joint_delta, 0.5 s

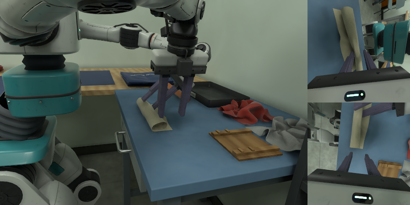R joints 108 68 -104 123 -77 78 -34, 376 -237 893, 1 21 -98, 100 -5 0, 49. L joints 84 -15 -101 32 -51 114 -41, 368 -52 860, -73 4 -68, -68 4 74, 38. Torso joints 292. Base. Camera 163 -715 1087, 30 90 -31, 95 -31 3

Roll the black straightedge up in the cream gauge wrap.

R501499501500501501501500 L558559504616495442541506 T499 B500500500
